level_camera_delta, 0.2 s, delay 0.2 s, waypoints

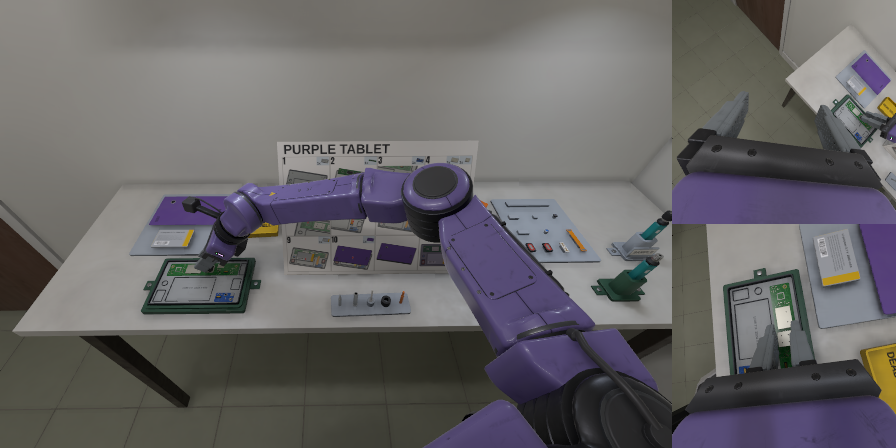R -295 550 420, -64 77 0, -1 0 100, 21. L -547 249 111, -41 77 49, 77 0 64, 94. Base. Head -26 46. Camera 601, 0 72 70, 100 0 0

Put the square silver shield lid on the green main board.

R500506502501501501496 L500500499500500500500 B500500500
